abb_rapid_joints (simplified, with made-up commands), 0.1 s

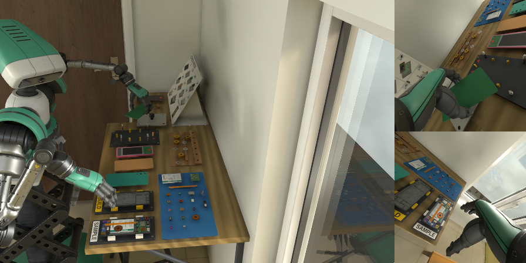R joints -4 46 61 135 72 -109 5, 322 -435 1029, 0 0 -100, 100 0 0, 96, tips 15 -12 123, 21 106 124, 4 106 125, -13 107 122, -28 104 102. L joints 63 96 -55 115 102 -52 -15, 461 361 951, 2 0 -100, -85 53 -1, 72, tips 15 -3 124, 24 -90 125, 7 -90 125, -10 -43 56, -22 -42 51. Torso joints 219. Base. Camera 495 -1339 1761, 13 87 -48, 99 -14 3
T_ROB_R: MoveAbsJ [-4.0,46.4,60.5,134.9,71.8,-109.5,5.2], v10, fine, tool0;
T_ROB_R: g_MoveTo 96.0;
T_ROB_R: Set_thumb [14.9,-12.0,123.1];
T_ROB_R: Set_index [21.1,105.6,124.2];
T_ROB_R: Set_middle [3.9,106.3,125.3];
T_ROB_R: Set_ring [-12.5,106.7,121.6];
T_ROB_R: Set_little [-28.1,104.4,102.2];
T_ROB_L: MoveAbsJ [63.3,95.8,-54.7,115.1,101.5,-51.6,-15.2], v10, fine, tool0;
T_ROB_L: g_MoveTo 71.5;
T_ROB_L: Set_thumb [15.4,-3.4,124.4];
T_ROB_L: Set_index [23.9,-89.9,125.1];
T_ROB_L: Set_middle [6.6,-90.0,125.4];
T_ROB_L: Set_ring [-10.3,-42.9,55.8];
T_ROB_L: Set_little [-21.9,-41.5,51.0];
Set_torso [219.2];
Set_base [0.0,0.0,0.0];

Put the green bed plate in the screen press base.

T_ROB_L: MoveAbsJ [63.6,93.5,-54.2,114.5,106.6,-54.4,-25.2], v150, fine, tool0;
T_ROB_L: g_MoveTo 56.6;
T_ROB_L: Set_thumb [16.1,-16.0,124.4];
T_ROB_L: Set_index [23.6,-83.5,125.3];
T_ROB_L: Set_middle [6.4,-83.9,124.6];
T_ROB_L: Set_ring [-10.1,-42.4,55.8];
T_ROB_L: Set_little [-21.3,-41.1,51.9];
Set_base [0.0,-0.1,0.0];
